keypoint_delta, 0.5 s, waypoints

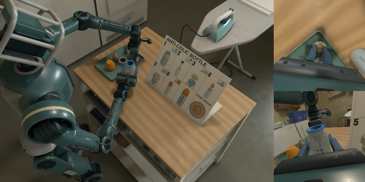R -39 1090 1002, 24 0 97, 97 0 -24, 60. L -15 1158 1144, -1 100 1, -15 1 -99, 20. Base. Camera 1185, 0 80 61, 100 0 0

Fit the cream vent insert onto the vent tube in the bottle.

R500500500510500498490500503 L494412458503499511495499492 B500500500
